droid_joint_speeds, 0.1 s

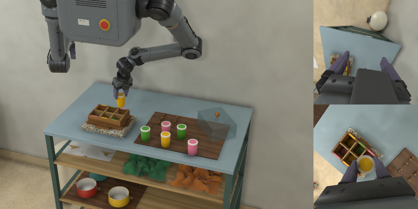R joints 41 20 -101 104 -39 -58 -87, 248 43 192, 22 25 -94, 77 -64 0, 48. L joints -2 3 22 105 14 -105 57, 386 416 277, 1 -1 -100, 100 3 1, 94. Torso joints 772. Base. Camera -1598 -791 1288, 82 28 -50, 32 -95 0

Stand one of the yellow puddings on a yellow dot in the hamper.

[-0.05, -0.67, 0.23, -0.52, -0.47, 0.03, 0.05, 0.51, 0.00, 0.00, 0.00, 0.00, 0.00, 0.00, 0.00, 0.00, 0.000, 0.000, 0.000, 0.00]
